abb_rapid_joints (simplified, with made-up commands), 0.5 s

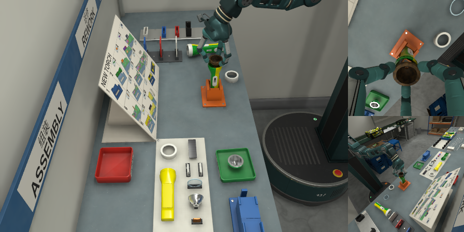R joints -23 33 73 -11 -68 -163, 590 191 188, 0 0 -100, -99 -11 0, 45, tips 0 -30 152, 28 16 152, -27 15 152. Torso joints 811. Base. Camera 712 1149 878, 3 -70 -72, -100 0 -3
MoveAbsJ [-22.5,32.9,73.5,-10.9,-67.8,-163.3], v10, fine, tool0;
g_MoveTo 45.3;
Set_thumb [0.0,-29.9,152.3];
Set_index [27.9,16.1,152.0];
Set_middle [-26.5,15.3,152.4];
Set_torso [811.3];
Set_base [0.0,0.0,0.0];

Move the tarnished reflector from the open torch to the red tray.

MoveAbsJ [-22.5,33.9,77.1,-10.6,-72.4,-164.2], v50, fine, tool0;
g_MoveTo 30.9;
Set_thumb [0.0,-25.3,150.8];
Set_index [21.7,12.6,149.8];
Set_middle [-19.6,10.9,150.0];
Set_base [-0.1,0.0,0.0];
